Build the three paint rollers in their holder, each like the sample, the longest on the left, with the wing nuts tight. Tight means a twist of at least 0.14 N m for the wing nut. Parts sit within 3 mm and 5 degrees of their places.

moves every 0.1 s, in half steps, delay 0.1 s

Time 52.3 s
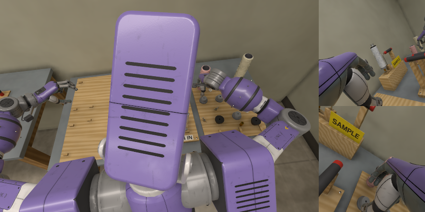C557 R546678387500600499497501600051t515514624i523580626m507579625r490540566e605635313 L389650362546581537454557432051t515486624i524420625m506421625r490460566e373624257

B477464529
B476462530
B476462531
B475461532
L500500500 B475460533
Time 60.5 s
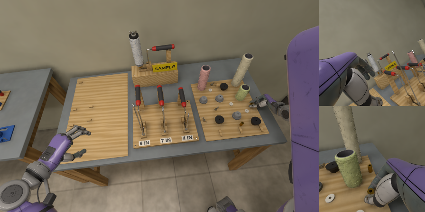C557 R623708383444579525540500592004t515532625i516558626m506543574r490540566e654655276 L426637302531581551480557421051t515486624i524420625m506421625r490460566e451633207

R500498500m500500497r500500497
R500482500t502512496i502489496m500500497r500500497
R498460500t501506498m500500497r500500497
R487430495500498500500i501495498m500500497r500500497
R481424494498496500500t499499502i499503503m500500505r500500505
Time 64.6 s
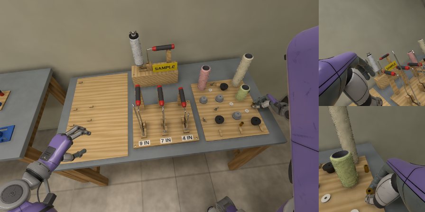C557 R626707382444579525541500591003t514533624i516558626m506544570r490540562e655654275 L426637302531581551480557421051t515486624i524420625m506421625r490460566e451633207

R458410487t502512496m500500497r500501497
R433406480500498500500
R411412475
R397424472500498500500t503511497m500500497r500501498
R390432471500496500500
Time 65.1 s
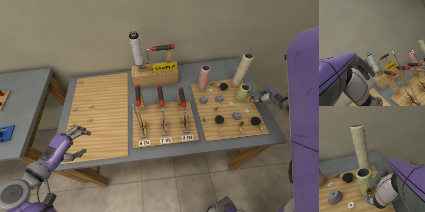C557 R609683377444579525540499592003t514534624i516558626m507544566r490541558e652658273 L426637302531581551480557421051t515486624i524420625m506421625r490460566e451633207

R384438470500494500500
R386444470500494502500m500501499r500501499e463520541
R382448469500492502500
R381452471500490500500
R379452473500488500500
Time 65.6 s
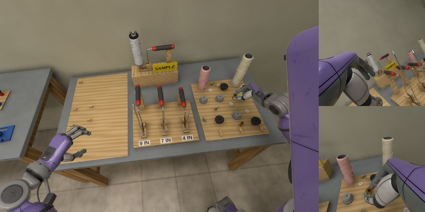C557 R582668370443579523537499593003t515534624i516558626m507545563r490543556e643663281 L426637302531581550480557420051t515486624i524420625m506421625r490460566e451633207

R379454473500486500500
R379456475500482500500
R381456475500480500500
R378454477498478500500e413492564
R379452475498476502500e410484561
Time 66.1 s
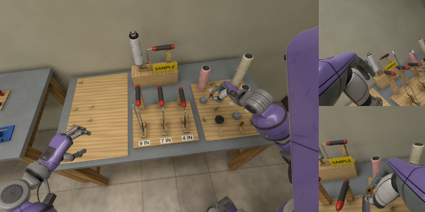C557 R546655361440579514522499598003t515534624i516558626m507545563r490543556e617665301 L426637302531581550480557420051t515486624i524420625m506421625r490460566e451633207

R379452473500478502500
R384454470500482500500
R383450465500484500500
R383448463500486500500e409456544
R383448463500488502500e428438559
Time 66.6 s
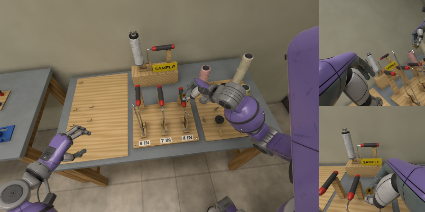C557 R516643354439579504505500600003t515534624i516558626m507545563r490543556e594660311 L426637302531581550480557420051t515486624i524420625m506421625r490460566e451633207

R383448463500490502500e435420566
R385450464500490502500e436410560
R389450465500490500500e436402550
R391450463500490500500e436396540
R403456467500492502500e435416517
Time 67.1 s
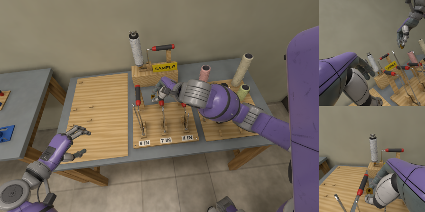C557 R482628343439579498495499600003t515534624i516558626m507545563r490543556e571633328 L426637302531581551480557421051t515486624i524420625m506421625r490460566e451633207

R427474477500492502500e449452498
R458490487498492502500
R481498494
hold
hold
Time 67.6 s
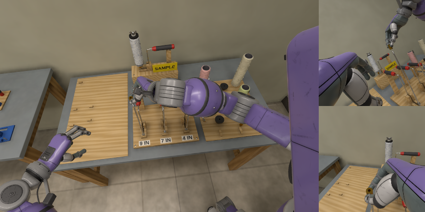C557 R468624338439579494489500599003t515534624i516558626m507545563r490543556e563626327 L426637302531581550480557420051t515486624i524420625m506421625r490460566e451633207

hold
R502502500
R502506500502500500500
R502510500502500498500
R502512500
R502510500
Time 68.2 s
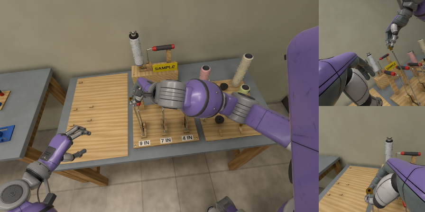C557 R468625338439579494489499599003t515534624i516558626m507545563r490543556e564627327 L426637302531581551480557421051t515486624i524420625m506421625r490460566e451633207

R500510500
R500508500
Rt503512497
hold
hold
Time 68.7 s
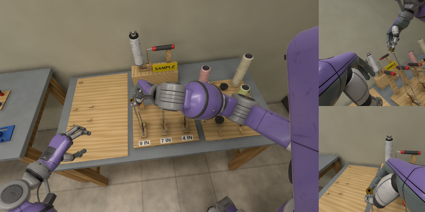C557 R469627338439579494489499599003t516534624i516558626m507545563r490543556e565628327 L426637302531581551480557421051t515486624i524420625m506421625r490460566e451633207

R500502500
R500518500
R500538500500502498500
R500554500498506500500
R500564500500512500500e509530488
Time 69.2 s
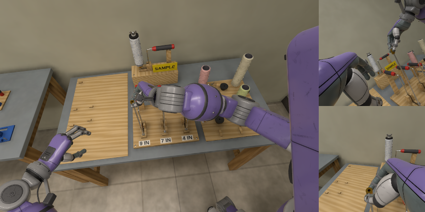C557 R469631338440580495490499599003t516534625i516558626m507545563r490543556e565630326 L426637302531581551480557421051t515486624i524420625m506421625r490460566e451633207

R500572498500516500500e507532485
R500576498500518500500e504534480
R500578498500518500500e503536476
R500574498500518502500e501534474
R500578498500518502500e500534471
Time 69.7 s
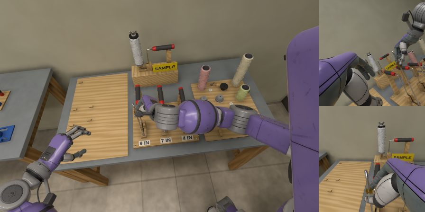C557 R469650338440580503504499600003t516533625i516558626m507545563r490543556e567639321 L426637302531581551480557421051t515486624i524420625m506421625r490460566e451633207

R500574498500518500500e496528473
R500578498500520500500e494528470
R498574498500520500500e492526470
R500578498500518500500e490524467
R500576498500518500500e488512477
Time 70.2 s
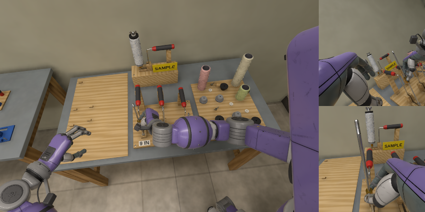C557 R469673338441579514523500597004t516533625i516558626m507545563r490543556e565648312 L426637302531581550480557420051t515486624i524420625m506421625r490460566e451633207

R500576498500518502500e484498487
R500576498500518502500e479492492
R498568498500516500500e477488493
R500562500500514500500e477488493
R500548500e482488496
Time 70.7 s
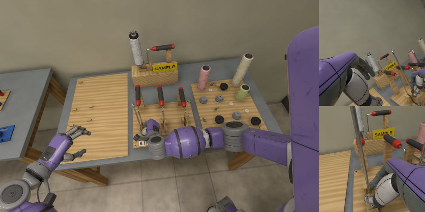C557 R469691337443579523537500593004t516533625i516558626m507545563r490543556e561647309 L426638302531581550480557420051t515486624i524420625m506421625r490460566e451633207

R502532500500502500500e491494496
R502518500
Rt501512496
hold
hold
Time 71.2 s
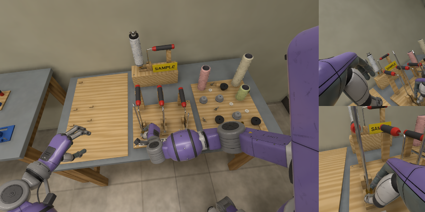C557 R469699337444579525540500592003t516533625i516558626m507545563r490543556e559646308 L426637302531581551480557421051t515486624i524420625m506421625r490460566e451633207

R500498502t500506498i500494498
Rt501500500i500499500
R500498500t501499500i500501500
R502496498t501499500i500502500
R509484496t500499500i500502500
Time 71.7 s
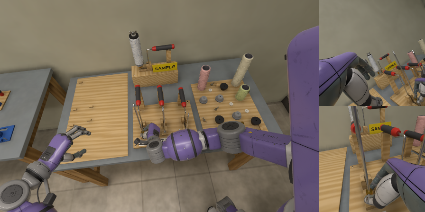C557 R469698337444579525540500592006t516531625i516559626m507545563r490543556e559646308 L426637302531581551480557421051t515486624i524420625m506421625r490460566e451633207

R521476488500502500500t500498500i500503500
R538486467498506500500t500493500i500509500m500498503r500499504
R555502444496512497500t499491500i499511500m500498505r500499505
R574512430496514497500m500499508r500499505e536532493
R592514423496516497500r500499505e546536493
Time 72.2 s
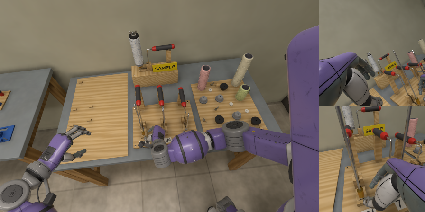C557 R479696329446580527545501589018t516524625i516570626m507543567r490542560e567651309 L426637302531581551480557421051t515486624i524420625m506421625r490460566e451633207

R604514432497516495500m500501505r500499505e563550481
R612514444497518495500m500500502r500499504e578568457
R616508463497518495500m500500502e593570444
R623504479497520495500e603562436
R623500497498520498500e608548435
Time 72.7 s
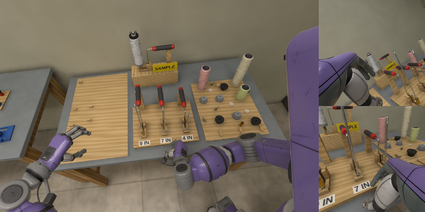C557 R505698315452582531557502582022t515521625i515572626m507543573r490540565e584664302 L426637302531581551480557421051t515486624i524420625m506421625r490460566e451633208

R625498510498520498500e608536433
R622498521499520496500e605526430
R623496530497518495500e601516425
R621496538497518495500e594506424
R619498545499518496500e584498422
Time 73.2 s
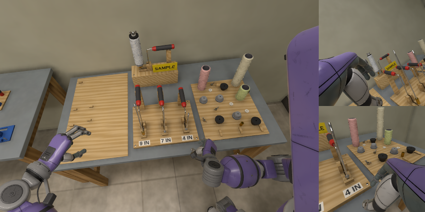C557 R541697320461585536571503570022t515521625i515572626m507543574r490540566e617673280 L426637302531581551480557421051t515486624i524420625m506421625r490460566e451633207

R616500549501518496500e570494421
R618502553499518496500e563488435
R615502555499518496500
R614504559499516496500
R612506562499516496500e567466512
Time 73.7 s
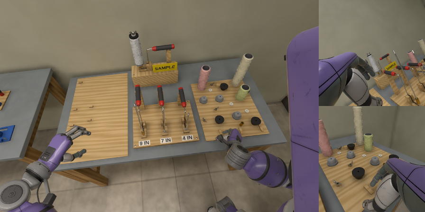C557 R569697332469586540580502560022t515521625i515572626m507543574r490540566e631670269 L426637302531581551480558421051t515486624i524420625m506421625r490460566e451633207

R606506561499516496500e560466517
R603508562499516496500e552468515
R591512556496516497500e536476512
R559518541498514498500e516488510
R528522524498508498500
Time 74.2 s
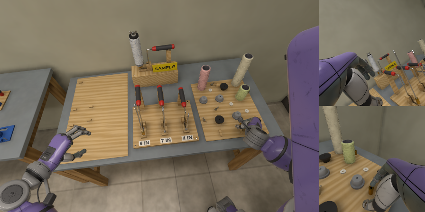C557 R599700349478588542589501546022t515521625i515572626m507543574r490540566e647661272 L426637302531581551480557421051t515486624i524420625m506421625r490460566e451633207

R508516510
hold
hold
hold
R498512500502502500500t500506500i500493500
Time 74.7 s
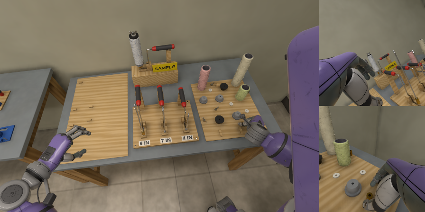C557 R601702351479589542590500544022t515521625i515572626m507543574r490540566e647661273 L426637302531581551480557421051t515486624i524420625m506421625r490460566e451633207

R498524500
R500526498t500506500i500493500
R500522498t500505500i501493500
R500514498t500505500i501493500
Rt500505500i501493500
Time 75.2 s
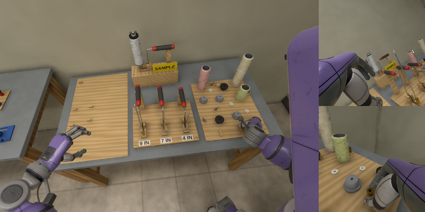C557 R601708351480588543590500544008t515530625i516561626m507543574r490540566e645662271 L426637302531581551480557421051t515486624i524420625m506421625r490460566e451633207

Rt499505500i500493500
Rt500502499i500496499
Rt500506498i501492497r500500499
Rt501510496i502488495m500500497r500500497
Rt501511497
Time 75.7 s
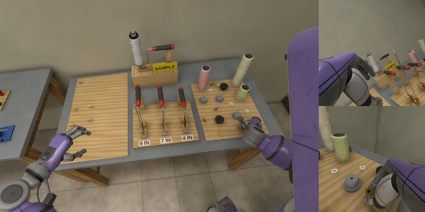C557 R601708351480588542590500544005t515531625i516558626m507543574r490540565e645662271 L426637302531581551480557421051t515486624i524420625m506421625r490460566e451633207

R500496502t501507498i501494498m500500497r500500497
R500482502500498500500t501505499i501496499m500500497r500500497
R498462502500494500500m500500497
R485440503500480500500m500500497r500501498e528478520
R470424508500464500500t500505499e537468536
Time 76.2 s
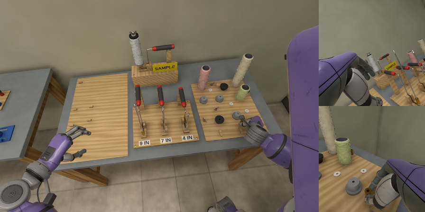C557 R599700351477588541587500550004t515532624i516558626m507544568r490541560e648660273 L426637302531581551480557421051t515486624i524420625m506421625r490460566e451633207

R444416515500458500500e522474552
R422416522500458500500e496488567
R408422528500460500500
R404428529500462500500t501506498i501493498
R399430532500464500500t501507498i501492497m500501499r500501499
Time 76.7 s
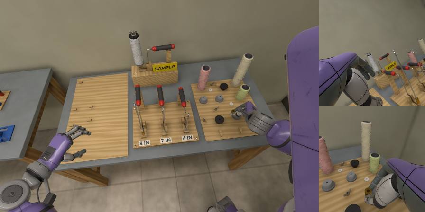C557 R579679357464588530563499578003t515532624i516558626m507544567r490541560e645658290 L426637302531581550480557420051t515486624i524420625m506421625r490460566e451633207

R399432534500466500500t501509498i501491497m500501498r500501498
R399434532500466500500t501510497m500500497r500501498e430496581
R397434525500466500500t501511497i501490497m500500497r500501498e424488578
R397436515500468502500i502489496e421486567
R393436504500466502500t501511497i502488496r500500499
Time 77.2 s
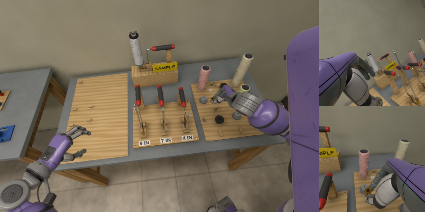C557 R553663363457589519539499592003t515533624i516557626m507544564r490543557e630657308 L426637302531581550480557420051t515486624i524420625m506421625r490460566e451633207

R391440492500464502500r500500499
R394444478500466502500
R395446466500466500500
R396448458500464500500e418476530
R396450450500464502500e421472524
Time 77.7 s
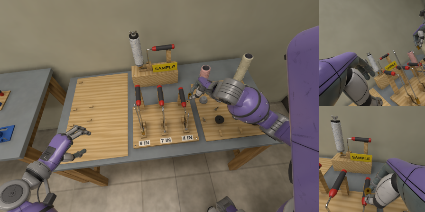C557 R522646356454589502504500600003t515533624i516557626m507545563r490543556e601651322 L426637302531581550480557420051t515486624i524420625m506421625r490460566e451633207

R399454446500464502500
R404456443500466500500
R417462448500470500500
R441478461500478502500
R464494476500486502500t502510497i502490497m500501499
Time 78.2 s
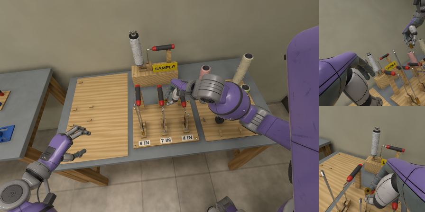C557 R499636342455589489476500597003t515533624i516557626m507545563r490543556e582645324 L426637302531581550480557420051t515486624i524420625m506421625r490460566e451633207

R484500490500492502500t501509497i501491497
Rt501505499i501495499m500500501r500500501
R502500500i501495498m500499502r500499502
Ri501494498m500499503
Rr500499502
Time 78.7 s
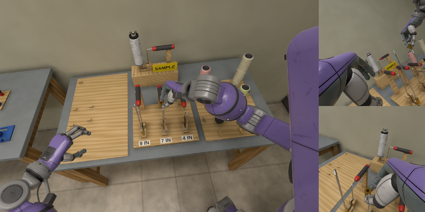C557 R497636341455588487472500596004t515532624i516557626m507544565r490542558e581645324 L426637302531581551480557421051t515486624i524420625m506421625r490460566e451633207

R504504501499500504500
R507506504498500508500
R509508504500500508500
R509508504500500508500
hold
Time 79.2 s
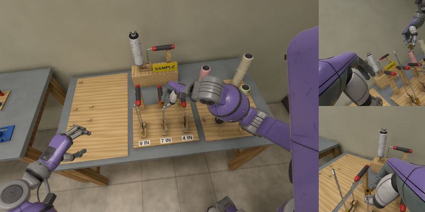C557 R498637341451586487472499596004t515532624i516557626m507544566r490542559e584647323 L426637302531581551480557421051t515486624i524420625m506421625r490460566e451633207

R502502500
R500506500
R500512500
R500522500
R500532500500502500500
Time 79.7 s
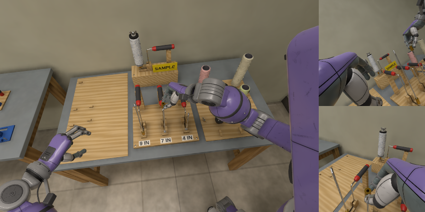C557 R498640342449585487472498596004t515532624i516557626m507544566r490542559e587650322 L426637302531581551480557421051t515486624i524420625m506421625r490460566e451633207

R500544498500508500500
R500554498498516498500e512522482
R501564496498524498500
R501568496500532498500
R501574494500538498500t500507498m500500501
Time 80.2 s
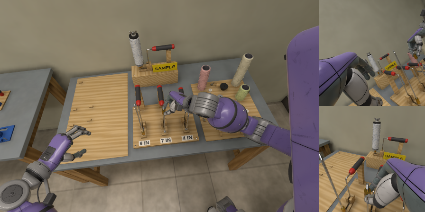C557 R499653342449586493486500599003t516533624i516557626m507544566r490542559e589654317 L426637302531581550480557420051t515486624i524420625m506421625r490460566e451633207

R499574494498540498500
R499574496498540498500e486524460
R499572496500538498500i501493498e483520464
R499574496500538498500i501494498m500500499e480520461
R499574496499538496500t501506498e474516460
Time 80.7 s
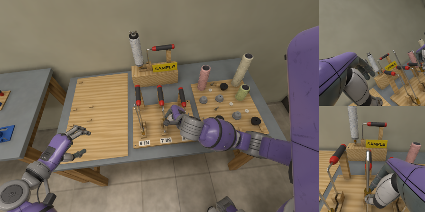C557 R499675341452587512525500597003t515533624i516557626m507544566r490542559e585663304 L426637302531581550480557420051t515486624i524420625m506421625r490460566e451633207

R499572496499538496500m499500500e469512461
R499572496500536498500i501496499e469510463
R499566496500532498500e472506468
R498558498500524498500
R500546500500514498500
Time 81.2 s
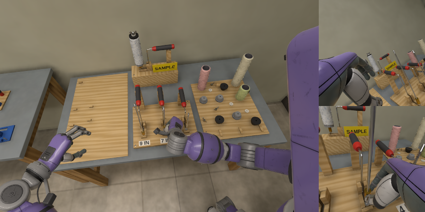C557 R499694340460588525553500585003t515533624i516557626m506544566r490542559e577665295 L426637302531581551480557421051t515486624i524420625m506421625r490460566e451633207

R500534500500508500500
R500520500
hold
hold
hold
Rt501503499i500497499
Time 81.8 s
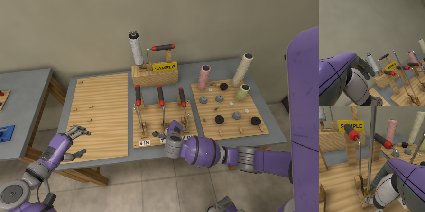C557 R499698340461588527556500583003t515533624i516557626m506544566r490542559e577666293 L426637302531581551480557421051t515486624i524420625m506421625r490460566e451633207

R500498502t500499500i500499500
Ri500501500
R502494500t500499500i500502500
R507482495t500499500i500503500
R515464489t500498500i499504500
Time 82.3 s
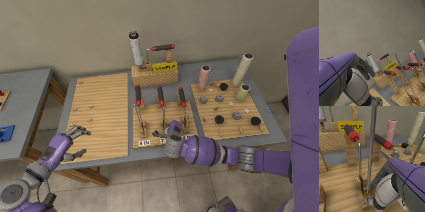C557 R499697340461588527556500583006t515530624i516558626m506544566r490542559e577666293 L426637302531581551480557421051t515486624i524420625m506421625r490460566e451633207

R518436483502500502500t500492500i499511500m500500502r500499503e512502509
R520412482503500507500t500490500i499512500m500499505r500499505e512498513
R526390485503500507500t500494500r500499505e505494517
R535376489503500505500m500499504r500499504e497488522
R548376496504498503500m500500502e487500493
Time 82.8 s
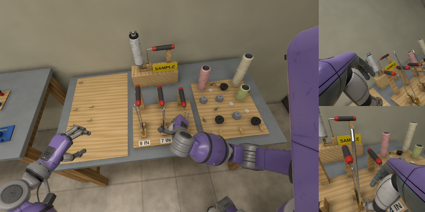C557 R506671336457586529556500583021t515522624i515571626m506543572r490540564e579665297 L426637302531581551480557421051t515486624i524420625m506421625r490460566e451633207

R562386507504500503500m500500502e476512448
R585406522m500501502e482516441
R603428536502502500500e499512465
R616452549502500502500m500500501e527512496
R619474556e554512515
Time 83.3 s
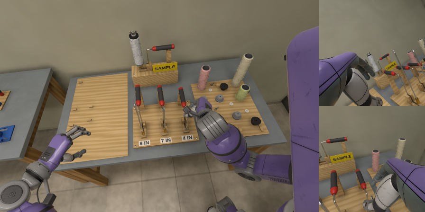C557 R526649341454584529555501583022t515522624i515572626m506544574r490540565e577667288 L426637302531581551480557421051t515486624i524420625m506421625r490460566e451633207

R622492562504502501500e574512519
R618504561504502501500r500500501e579512512
R619512564e587512506
R618518563502500500500e606504512
R613524565502500502500e610500503
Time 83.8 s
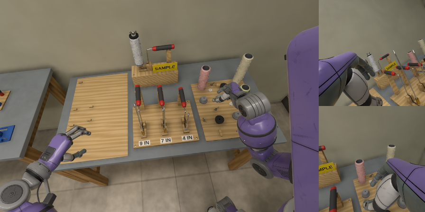C557 R561650360453583531555500584021t515522624i515572626m506543574r490540566e602671292 L426637302531581551480557421051t515486624i524420625m506421625r490460566e451633207

R613528565e592498489
R615530565e577496481
R611534564502502500500e565496481
R609538566e559492482
R609542566502500502500e552490486
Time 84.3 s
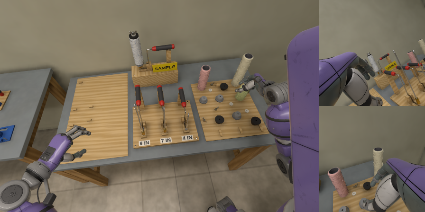C557 R589657376452582531555501583021t515522624i515572626m506543574r490540566e619670290 L426637302531581551480557421051t515486624i524420625m506421625r490460566e451633207

R609546566e544488493
R605552563502502500500e539488500
R603560566502502500500
R596570567
R579586563502502500500
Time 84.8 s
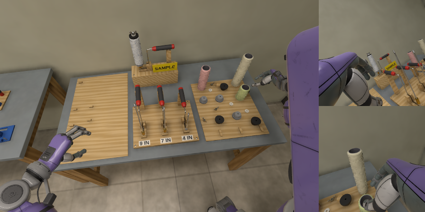C557 R617670393450580532555501584021t515522624i515572626m506543574r490540566e632666289 L426637302531581551480557421051t515486624i524420625m506421625r490460566e451633207

R556604557502502502500
R525616546502500502500
R500614537502500500500
R487592522
R483564511
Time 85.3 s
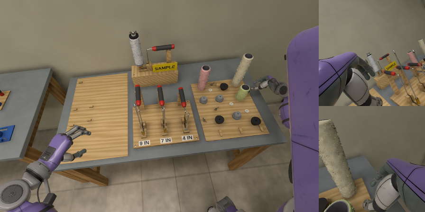C557 R626699407448579533555501584021t515522624i515572626m506543574r490540566e631664296 L426637302531581550480557420051t515486624i524420625m506421625r490460566e451633207

R487532503
R492512500
hold
hold
hold
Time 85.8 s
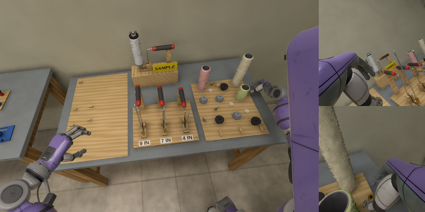C557 R625703407449579533555500584021t515522624i515572626m506543574r490540566e629664296 L426637302531581551480557421051t515486624i524420625m506421625r490460566e451633207

hold
R499510496502502500500t501505500i500493499
R500520492
R500526492i500494500
R501524496t500504500i500496500
R500516500i500496500
